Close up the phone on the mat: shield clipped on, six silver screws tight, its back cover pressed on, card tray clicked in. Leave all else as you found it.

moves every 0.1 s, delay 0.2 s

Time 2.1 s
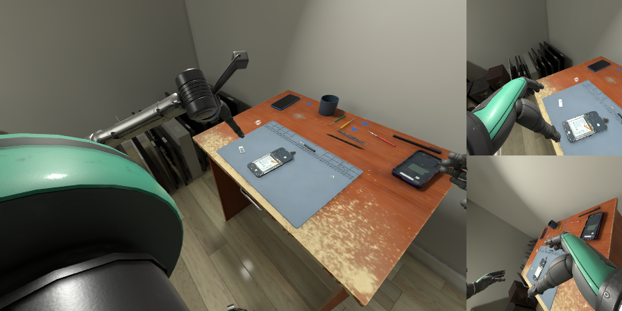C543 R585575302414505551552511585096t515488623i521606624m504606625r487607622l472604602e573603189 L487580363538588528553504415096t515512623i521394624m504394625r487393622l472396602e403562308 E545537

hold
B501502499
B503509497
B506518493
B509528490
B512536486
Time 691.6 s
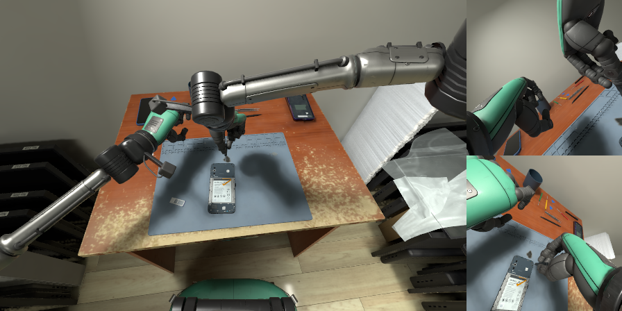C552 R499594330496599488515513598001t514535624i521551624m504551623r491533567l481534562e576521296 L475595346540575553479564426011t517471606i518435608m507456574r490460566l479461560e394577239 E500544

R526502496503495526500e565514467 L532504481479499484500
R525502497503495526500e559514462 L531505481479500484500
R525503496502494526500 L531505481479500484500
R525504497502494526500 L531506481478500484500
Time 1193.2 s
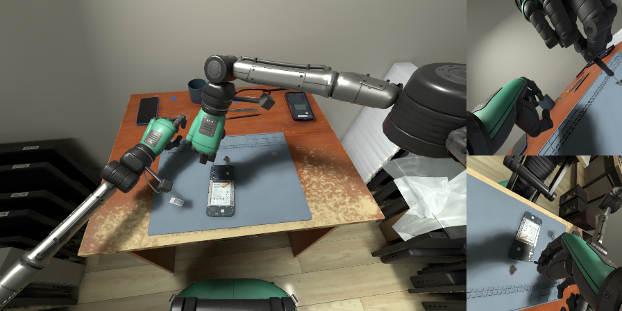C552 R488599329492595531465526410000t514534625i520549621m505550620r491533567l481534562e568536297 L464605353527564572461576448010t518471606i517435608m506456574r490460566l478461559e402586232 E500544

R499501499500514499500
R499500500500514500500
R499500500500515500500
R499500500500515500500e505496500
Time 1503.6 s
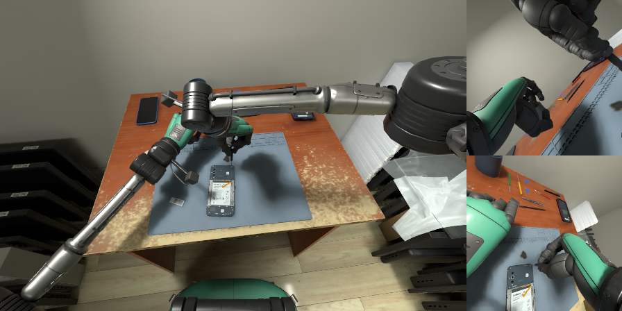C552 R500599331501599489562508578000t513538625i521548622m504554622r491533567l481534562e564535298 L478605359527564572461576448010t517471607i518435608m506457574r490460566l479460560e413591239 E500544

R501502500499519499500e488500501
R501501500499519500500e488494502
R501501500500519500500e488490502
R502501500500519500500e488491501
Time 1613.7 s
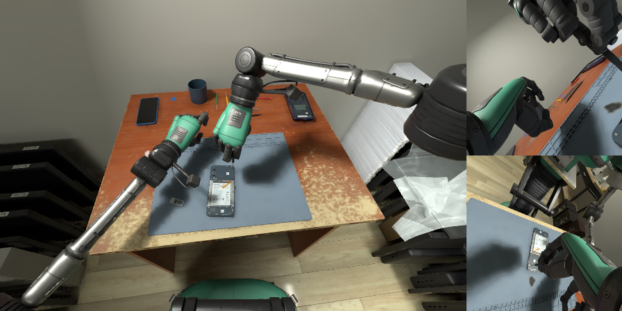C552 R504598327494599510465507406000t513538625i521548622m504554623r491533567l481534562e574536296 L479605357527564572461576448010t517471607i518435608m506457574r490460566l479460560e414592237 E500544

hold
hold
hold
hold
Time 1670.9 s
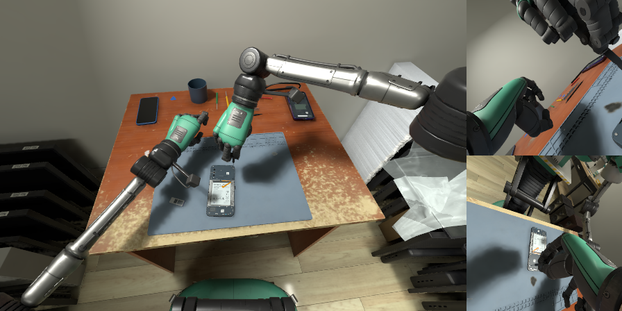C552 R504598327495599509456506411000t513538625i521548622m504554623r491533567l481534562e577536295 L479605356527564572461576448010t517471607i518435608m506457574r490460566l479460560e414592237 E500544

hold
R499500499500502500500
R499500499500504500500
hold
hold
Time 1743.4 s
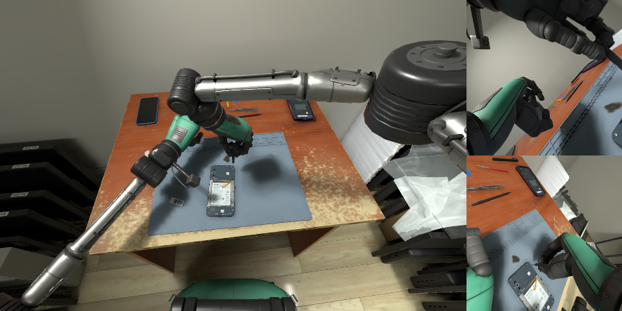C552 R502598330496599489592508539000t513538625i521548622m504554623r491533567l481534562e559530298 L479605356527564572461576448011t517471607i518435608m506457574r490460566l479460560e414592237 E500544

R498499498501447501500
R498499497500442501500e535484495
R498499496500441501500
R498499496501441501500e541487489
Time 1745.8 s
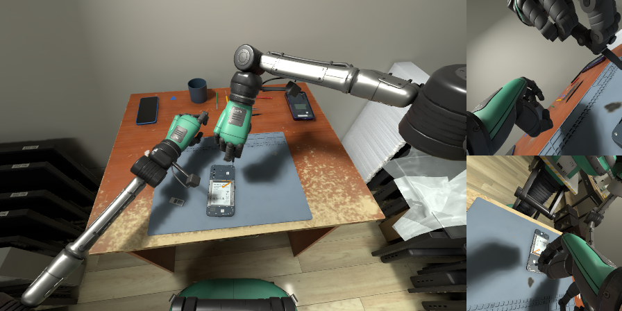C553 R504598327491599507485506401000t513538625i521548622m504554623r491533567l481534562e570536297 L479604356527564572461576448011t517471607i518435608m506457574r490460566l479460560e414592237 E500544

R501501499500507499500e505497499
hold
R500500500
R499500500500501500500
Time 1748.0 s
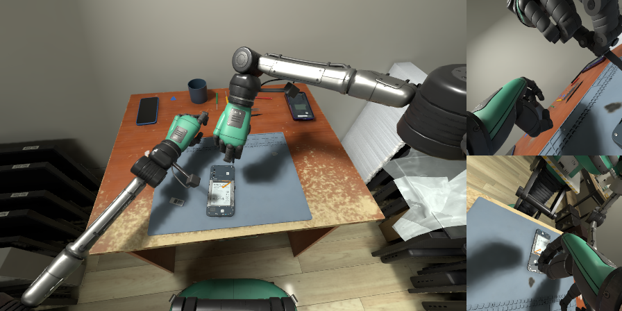C552 R504599327493599508473506404000t513538625i521548622m504554623r491533567l481534562e572536296 L479605356527564572461576448011t517471607i518435608m506457574r490460566l479460560e414592237 E500544

R500499499500504500500
hold
R500500500
hold
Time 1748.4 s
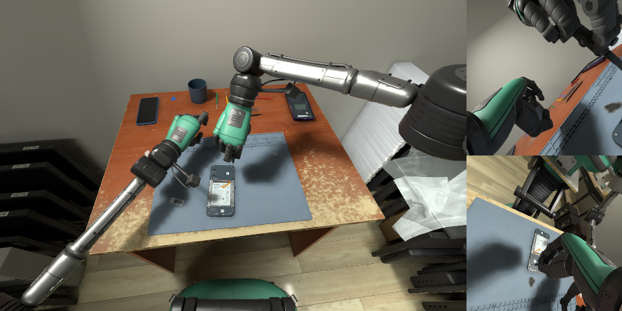C552 R504598327493599509470506405000t513538625i521548622m504554623r491533567l481534562e573536296 L479605356527564572461576448011t517471607i518435608m506457574r490460566l479460560e414592237 E500544

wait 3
R500500499
R500501500
R500501500
hold
hold
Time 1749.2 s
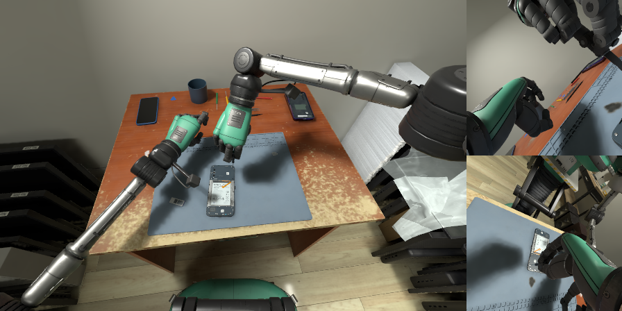C552 R504599327493599509470506405000t513538625i521548622m504554623r491533567l481534562e573536296 L479605356527564572461576448011t517471607i518435608m506457574r490460566l479460560e414592237 E500544

hold
R500499500
R500498500500501500500
R500498500500502500500
R500499499500504500500
R500500499500504500500
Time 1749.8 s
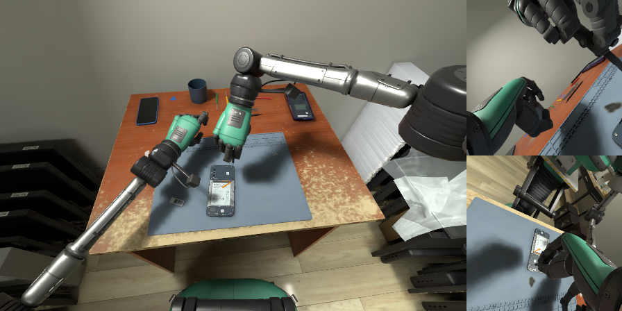C552 R504599327493599509469506405000t513538625i521548622m504554623r491533567l481534562e573536296 L479605357527564572461576448011t517471607i518435608m506457574r490460566l479460560e414592237 E500544

R500500500500503500500
hold
hold
hold
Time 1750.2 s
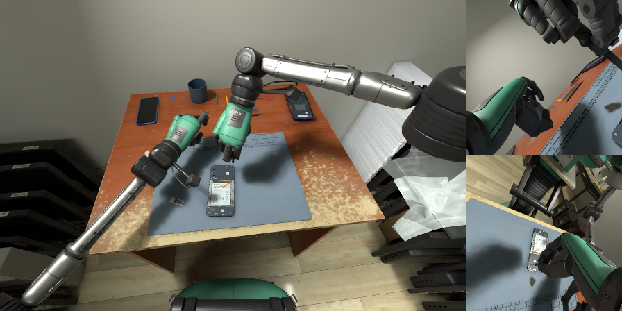C552 R504599327494599509465506407000t513538625i521548622m504554623r491533567l481534562e574536296 L479605356527564572461576448011t517471607i518435608m506457574r490460566l479460560e414592237 E500544

R500500500500502500500
R500500500500504500500
hold
hold
R500499499
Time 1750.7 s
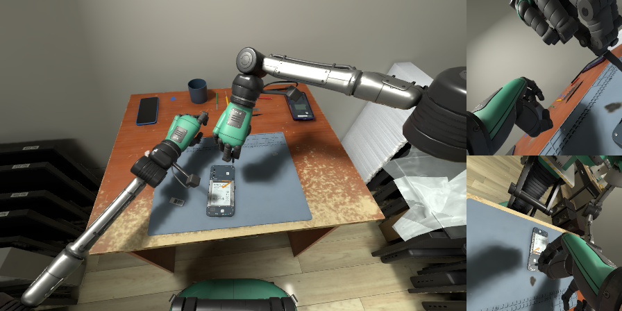C552 R504599327494599509461506408000t513538625i521548622m504554623r491533567l481534562e575537296 L479605356527564572461576448011t517471607i518435608m506457574r490460566l479460560e414592237 E500544

hold
hold
R500500500500502500500
R500500500500504500500
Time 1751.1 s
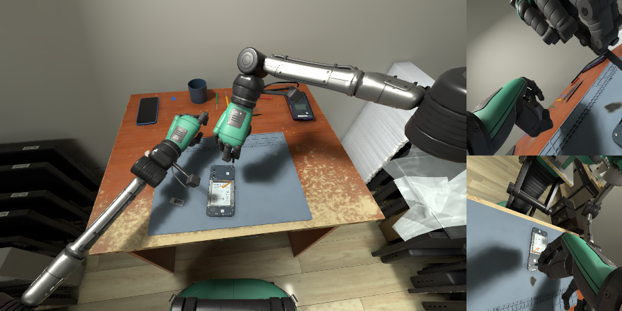C552 R504599327494599509461506408000t513538625i521548622m504554623r491533567l481534562e575537295 L479605356527564572461576448011t517471607i518435608m506457574r490460566l479460560e414592237 E500544

hold
hold
R500500500
R500501500
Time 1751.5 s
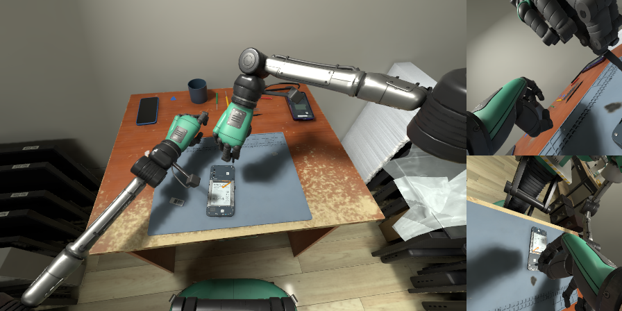C552 R504599327495599509458506409000t513538625i521548622m504554623r491533567l481534562e576537295 L479605356527564572461576448011t517471607i518435608m506457574r490460566l479460560e414592237 E500544

hold
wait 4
R501501499
R501501499500501500500
R501501500500504500500
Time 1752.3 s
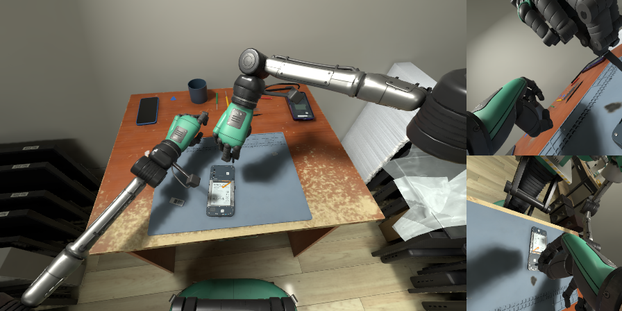C552 R504599327495599509458506409000t513538625i521548622m504554623r491533567l481534562e576537295 L479605357527564572461576448011t517471607i518435608m506457574r490460566l479460560e414592237 E500544

R500500500500507500500
R500500499500511500500e509497498
R499500499500514500500
R500500499500515500500
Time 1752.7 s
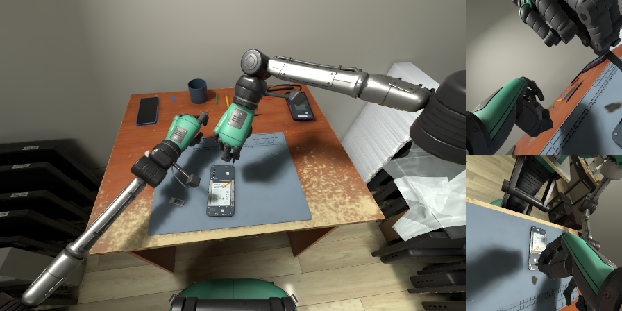C552 R504599327495599510452506412000t513538625i521548622m504554623r491533567l481534562e578537295 L479605357527564572461576448011t517471607i518435608m506457574r490460566l479460560e414592237 E500544

R499501499500515500500
R499501499500516500500
R499500499500515500500
R500500499499513500500
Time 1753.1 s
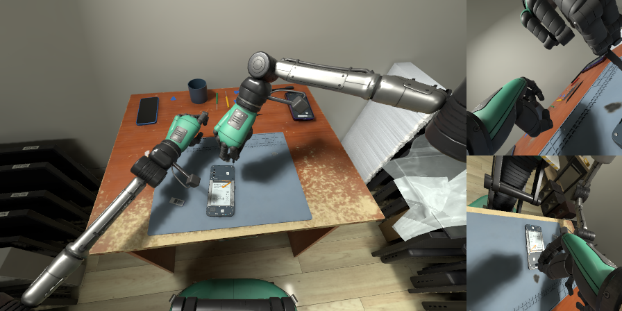C552 R503599327497599511435506424000t513538625i521548622m504554623r491533567l481534562e583536293 L479605356527564572461576448011t517471607i518435608m506457574r490460566l479460560e414592237 E500544

R499500499499510500500
R500500500500506500500
R500500500
hold
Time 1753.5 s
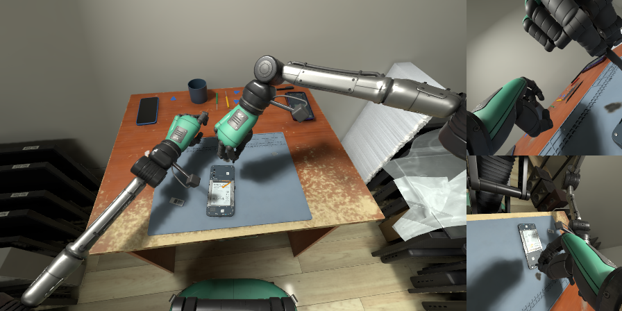C552 R503599326499599510423506436000t513538625i521548622m504554623r491533567l481534562e586536292 L479605357527564572461576448011t517471607i518435608m506457574r490460566l479460560e414592237 E500544

hold
hold
hold
hold
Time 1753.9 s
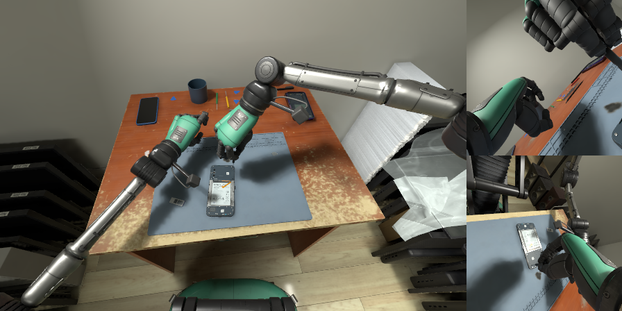C552 R503599326499599511423506437000t513538625i521548622m504554623r491533567l481534562e586536292 L479605357527564572461576448011t517471607i518435608m506457574r490460566l479460560e414592237 E500544

hold
hold
hold
hold
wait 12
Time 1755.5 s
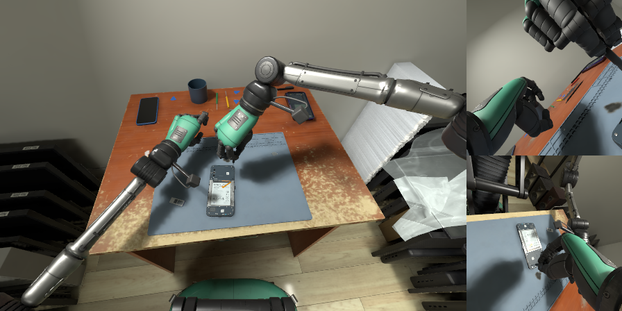C552 R503599326499599511423506437000t513538625i521548622m504554623r491533567l481534562e586536292 L479605356527564572461576448011t517471607i518435608m506457574r490460566l479460560e414592237 E500544

hold
hold
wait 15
R500501500500504500500e502496500
R500501499500509500500
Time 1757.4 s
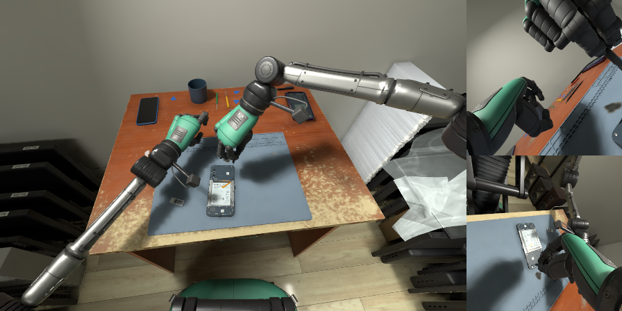C552 R503599326499599511423506437000t513538625i521548622m504554623r491533567l481534562e586536292 L479605356527564572461576448011t517471607i518435608m506457574r490460566l479460560e414592237 E500544

R500500499500514500500
R499500499500516500500
R499500499500517500500
R499500499499518500500
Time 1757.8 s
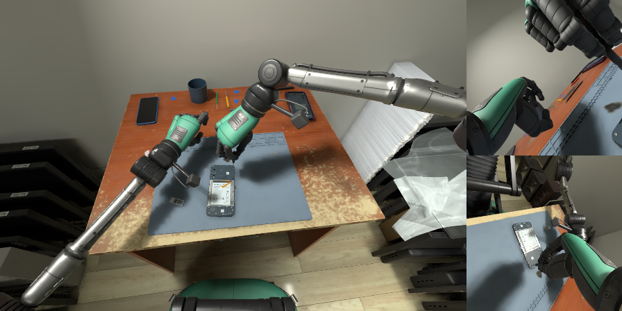C552 R503599326502599511412506453000t513538625i521548622m504554623r491533567l481534562e589535290 L479605356527564572461576448011t517471607i518435608m506457574r490460566l479460560e414592237 E500544

R498500499499518500500
R498500500500517500500e507492497
R499500500500515500500
R500500500500512500500
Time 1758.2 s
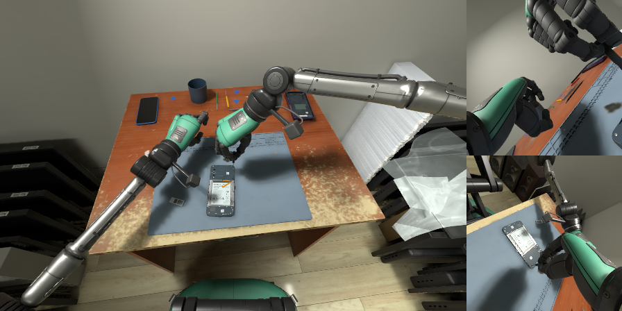C552 R502599326504599509403506476000t513538625i521548622m504554623r491533567l481534562e593533289 L479605356527564572461576448011t517471607i518435608m506457574r490460566l479460560e413592237 E500544

R500501500500507500500
hold
hold
hold
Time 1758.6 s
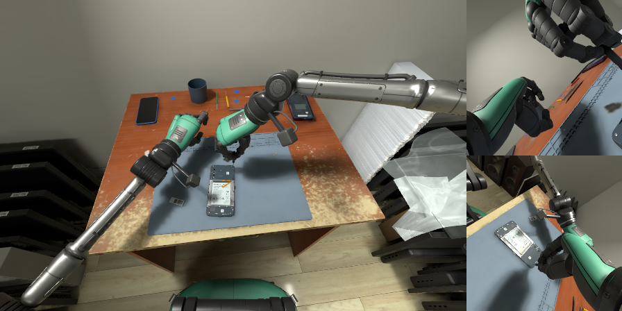C552 R502599326505599509401506484000t513538625i521548622m504554623r491533567l481534562e594531288 L479605356527564572461576448011t517471607i518435608m506457574r490460566l479460560e413592237 E500544

hold
hold
hold
hold
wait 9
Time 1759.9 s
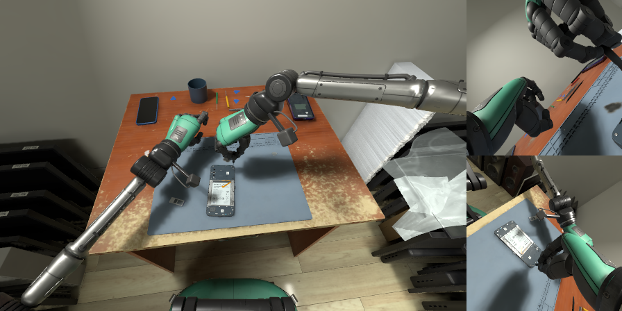C552 R502599326505599509401506484000t513538625i521548622m504554623r491533567l481534562e594531288 L479605356527564572461576448011t517471607i518435608m506457574r490460566l479460560e414592237 E500544

hold
hold
hold
hold
hold
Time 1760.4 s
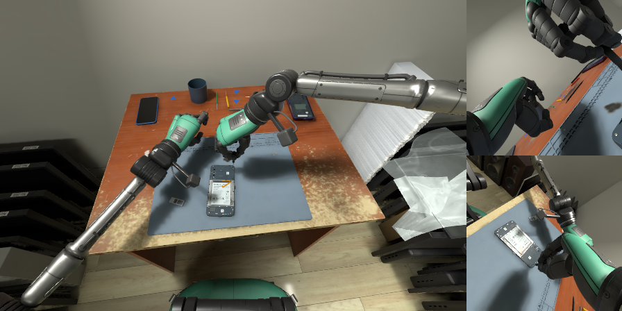C552 R502599326505599509401506484000t513538625i521548622m504554623r491533567l481534562e594531288 L479605356527564572461576448011t517471607i518435608m506457574r490460566l479460560e414592237 E500544

hold
hold
hold
hold
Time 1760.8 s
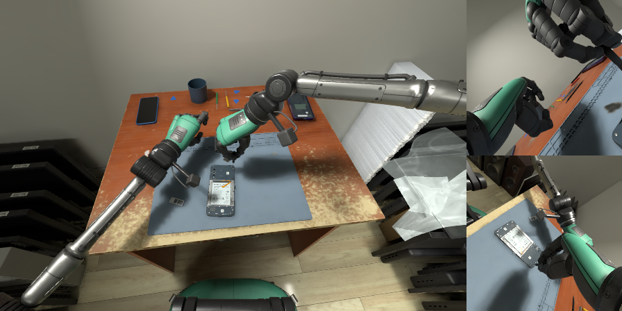C552 R502599326505599509401506484000t513538625i521548622m504554623r491533567l481534562e594531288 L479605356527564572461576448011t517471607i518435608m506457574r490460566l479460560e414592237 E500544

hold
hold
hold
hold
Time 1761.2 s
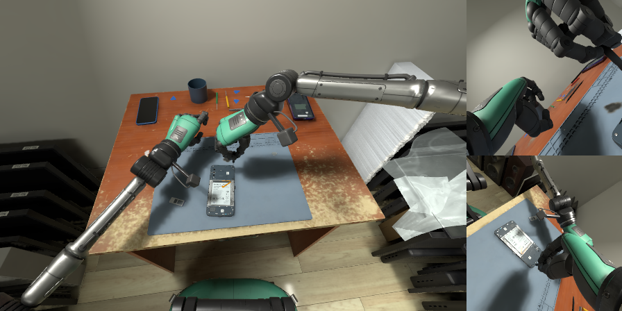C552 R502599326505599509401506484000t513538625i521548622m504554623r491533567l481534562e594531288 L479605356527564572461576448011t517471607i518435608m506457574r490460566l479460560e414592237 E500544

hold
hold
hold
hold
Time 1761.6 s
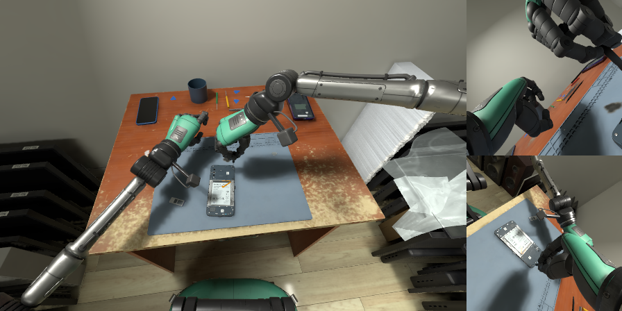C552 R502599326505599509401506484000t513538625i521548622m504554623r491533567l481534562e594531288 L479605356527564572461576448011t517471607i518435608m506457574r490460566l479460560e414592237 E500544

hold
hold
hold
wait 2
R499499500500501499500
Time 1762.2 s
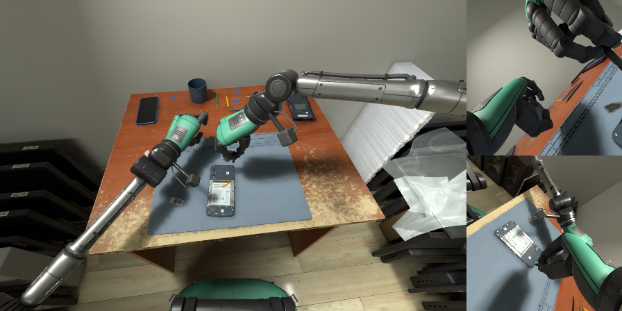C552 R502599326505599509401506484000t513538625i521548622m504554623r491533567l481534562e594531288 L479605356527564572461576448011t517471607i518435608m506457574r490460566l479460560e414592237 E500544

R499498500
R499497500500498500500
R500497501500492501500
R501498501500481500500
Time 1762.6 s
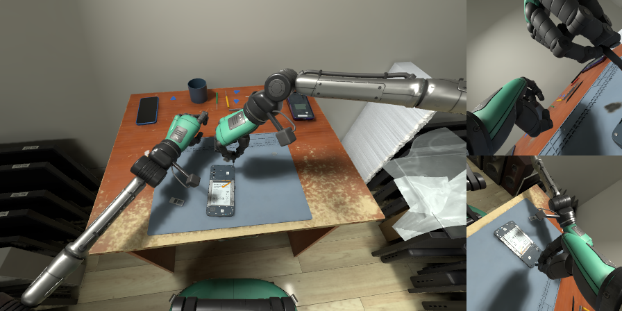C552 R502598326505599509402507483000t513538625i521548622m504554623r491533567l481534562e594531288 L479605356527564572461576448011t517471607i518435608m506457574r490460566l479460560e413592237 E500544

R502499500500471500500
R503500501500459500500e478508510
R503500502500450500500
R502499502500445501500
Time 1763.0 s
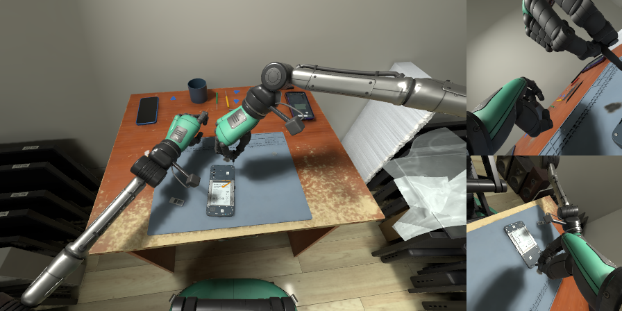C552 R503598326501599511419507442000t513538625i521548622m504554623r491533567l481534562e589534291 L479604356527564572461576448011t517471607i518435608m506457574r490460566l479460560e413592237 E500544

R502499502500446501500e458502514
R502500502500453500500
R501500502501463500500
R501501501501480500500
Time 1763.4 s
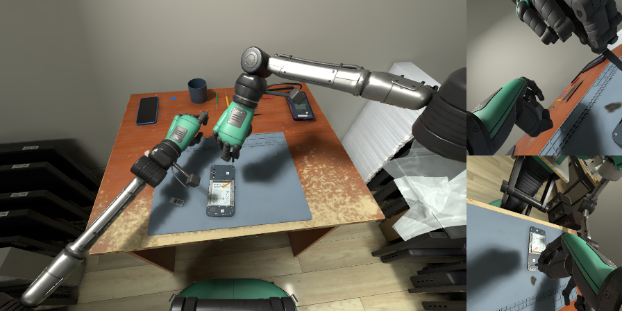C552 R504598327492599508475506403000t513538625i521548622m504554623r491533567l481534562e573536296 L479605356527564572461576448011t517471607i518435608m506457574r490460566l479460560e414592237 E500544

R501501500500495499500
R501501500500505499500
R500501500500507499500
hold
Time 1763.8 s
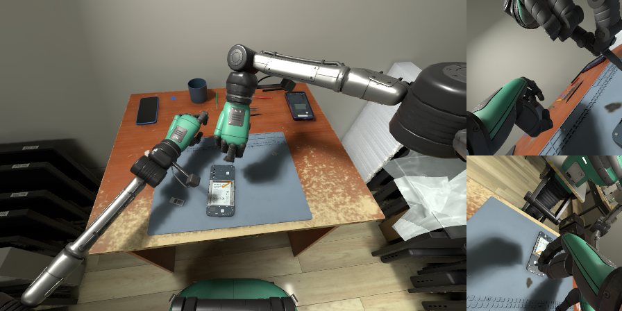C552 R504598327492599507484506402000t513538625i521548622m504554623r491533567l481534562e570536297 L479604356527564572461576448011t517471607i518435608m506457574r490460566l479460560e414592237 E500544

R499500499
hold
hold
hold
